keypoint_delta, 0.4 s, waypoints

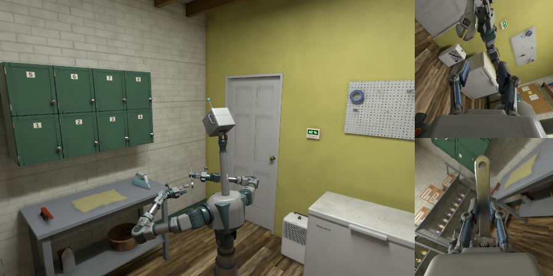R -140 695 1961, -99 -12 3, -8 80 60, 20. L -165 738 1762, 75 0 66, 32 -87 -36, 56. Base. Camera 1000, 0 19 98, 100 0 0

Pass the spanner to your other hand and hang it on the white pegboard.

R496499498498516511501485487 L496501498499499499500499499 B491490501
